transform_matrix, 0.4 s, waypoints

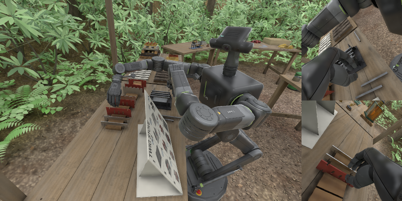R 642 -159 113, 3 7 -100, 29 95 7, 19, tips 15 30 124, 21 64 125, 4 64 125, -13 65 122, -28 67 109. L 287 -97 201, -1 -4 -100, 34 94 -4, 13, tips 15 -33 124, 23 -60 125, 6 -61 126, -10 -40 66, -22 -39 59. Base. Camera 577 595 644, -17 -81 -56, -98 18 4
right matrix: -0.956 0.291 0.026 0.642 0.292 0.954 0.069 -0.159 -0.005 0.073 -0.997 0.113; gripper: 0.019; thumb: 0.015 0.030 0.124; index: 0.021 0.064 0.125; middle: 0.004 0.064 0.125; ring: -0.013 0.065 0.122; little: -0.028 0.067 0.109
left matrix: -0.941 0.337 -0.011 0.287 0.337 0.941 -0.036 -0.097 -0.002 -0.038 -0.999 0.201; gripper: 0.013; thumb: 0.015 -0.033 0.124; index: 0.023 -0.060 0.125; middle: 0.006 -0.061 0.126; ring: -0.010 -0.040 0.066; little: -0.022 -0.039 0.059
base: 0.000 0.000 0.000

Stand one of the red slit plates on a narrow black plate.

right matrix: -0.959 0.283 0.017 0.643 0.284 0.957 0.065 -0.158 0.002 0.067 -0.998 0.078; gripper: 0.008; thumb: 0.015 0.035 0.124; index: 0.021 0.057 0.125; middle: 0.004 0.057 0.125; ring: -0.013 0.056 0.122; little: -0.028 0.059 0.109
left matrix: -0.941 0.337 -0.011 0.288 0.337 0.941 -0.037 -0.097 -0.002 -0.039 -0.999 0.201; little: -0.021 -0.039 0.059
